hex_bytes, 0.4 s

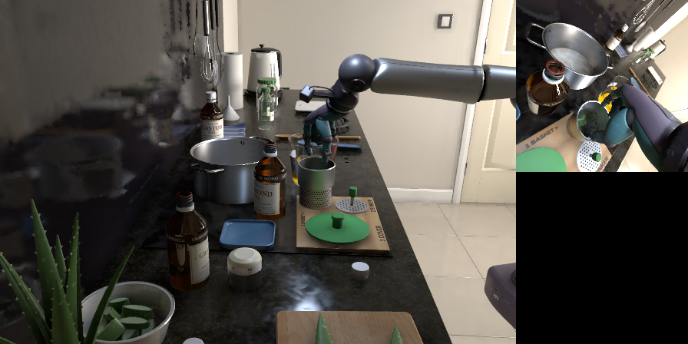R 138 386 1095, 0 100 0, -43 0 90, 34, tips 15 14 125, 15 81 126, 6 44 74, -10 40 66, -21 39 60. Base. Camera 520, 0 37 93, 100 0 0

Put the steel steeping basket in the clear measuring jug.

80380170680080080045D7FF7737F080E88B7E7800800800800800800800800800800800800
